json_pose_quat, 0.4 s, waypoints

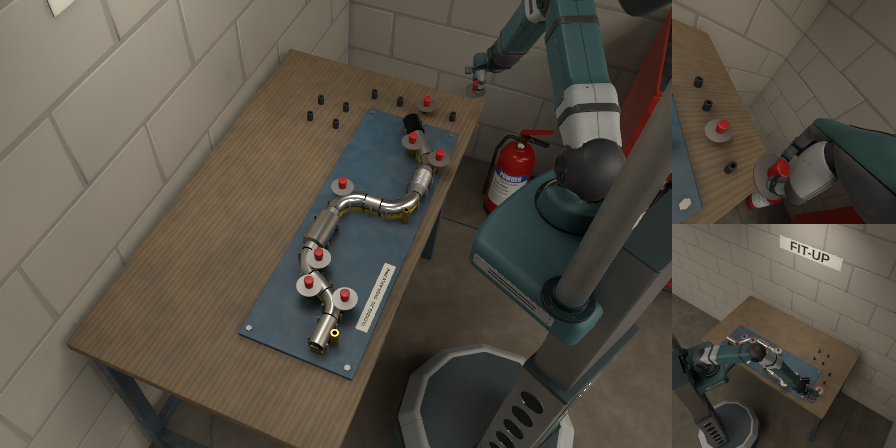R 579 -381 1002, 1 -1 -100, 79 -61 1, 8, tips 16 30 124, 17 61 126, 7 45 63. Base. Camera -205 808 2162, 46 -39 -80, -65 -76 0
{"arm": {"position": [0.579, -0.381, 1.002], "rotation": [0.004, 0.897, 0.442, 0.001], "gripper": 0.008, "thumb": [0.016, 0.030, 0.124], "index": [0.017, 0.061, 0.126], "middle": [0.007, 0.045, 0.063]}, "base": [0.000, 0.000, 0.000]}

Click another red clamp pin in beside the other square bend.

{"arm": {"position": [0.526, -0.233, 1.003], "rotation": [0.002, 0.857, 0.515, -0.001], "gripper": 0.000, "thumb": [0.017, 0.044, 0.120], "index": [0.018, 0.045, 0.120]}}
